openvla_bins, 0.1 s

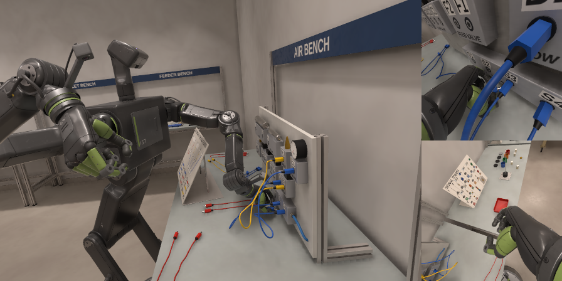R -148 43 458, 70 54 46, 11 55 -83, 14, tips 17 26 106, 17 67 108, 7 43 75, -10 40 66, -21 39 60. L 235 273 968, 46 88 6, -48 31 -82, 1, tips 18 -34 107, 21 -56 108, 6 -43 66, -10 -40 59, -21 -39 53. Base. Camera 554, -11 -96 -25

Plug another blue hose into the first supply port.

128 128 128 128 128 128 37 128 128 128 128 128 128 128 128 128 128 128 128 128 128 128 126 124 127 127 126 129 1 127 129 129 128 128 128 128 128 128 128 128 128 128 128 128 128 128 128
